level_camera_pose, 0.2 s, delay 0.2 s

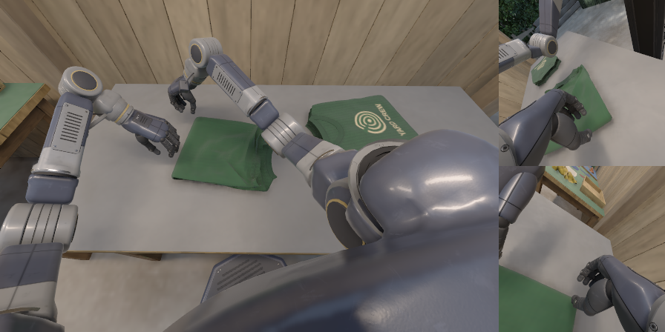R -227 468 530, 0 100 0, -96 0 27, 29, tips 15 25 125, 21 68 125, 4 69 125, -12 69 122, -27 71 109. L -263 469 340, 0 100 -1, -99 1 10, 28, tips 15 -25 124, 21 -68 125, 4 -69 126, -13 -69 122, -28 -71 109. Base. Head -28 58. Camera 572, 0 85 53, 100 0 0
R443617383500600500404500527029t500500500i500500500m500500500r500500500l500500500 L434617335500600499401501510028t500500500i500500500m500500500r500500500l500500500 B500500500 E500500

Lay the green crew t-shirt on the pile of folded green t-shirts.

R444624382502600499403502526035t500497500i500504500m500504500r500504500l500504500 L436624336503600499401503513036t500504500i500496500m500496500r500496500l500496500
